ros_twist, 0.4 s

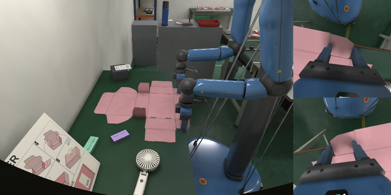R 325 -128 15, -1 5 -100, -18 98 5, 62. L 265 195 15, 1 -5 -100, -18 98 -5, 62. Base. Camera 258 919 648, 22 -80 -56, -97 -26 -1

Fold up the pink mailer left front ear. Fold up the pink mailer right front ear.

right_twist: {linear: {x: -0.004, y: 0.015, z: 0.069}, angular: {x: 0.13, y: 0.03, z: 0.00}}
right_gripper: {position: 0.060}
left_twist: {linear: {x: 0.001, y: -0.016, z: 0.071}, angular: {x: -0.12, y: -0.03, z: 0.00}}
left_gripper: {position: 0.060}
cmd_vel: {linear: {x: 0.000, y: 0.000}, angular: {z: 0.000}}
